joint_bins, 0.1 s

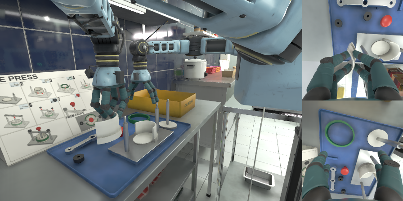R joints 93 18 -93 82 -86 88 56, 497 -34 134, -2 0 -100, -99 -13 2, 112, tips 18 -66 131, 19 66 131, -19 66 131, -19 -66 131. L joints 118 60 -116 119 -80 82 -37, 420 233 160, 1 0 -100, -3 -100 0, 0, tips 19 6 130, 19 -10 131, -19 -9 130, -19 7 130. Torso joints 687. Base. Camera 102 542 310, 50 -83 -25, -86 -51 -2

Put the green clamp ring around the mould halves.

122 128 125 118 125 122 128 255 128 128 128 128 128 128 128 128 128 128 128 128 129 125 132 129 131 132 101 0 128 128 128 128 128 128 128 128 128 128 128 128 128 128 128 128
